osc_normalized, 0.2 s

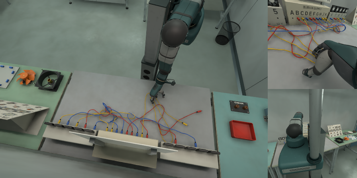R 71 -377 22, 42 -15 -90, -61 -77 -15, 47, tips 15 4 123, 15 90 124, 6 43 75. Base. Camera 68 -780 943, -19 40 -90, 92 39 -1

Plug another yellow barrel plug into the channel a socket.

[-0.044, 0.016, -0.001, 0.019, 0.026, -0.001, 0.02, 0.000, 0.000, 0.000, 0.000, 0.000, 0.000, 0.000, 0.000, 0.000, 0.000, 0.000, 0.000]
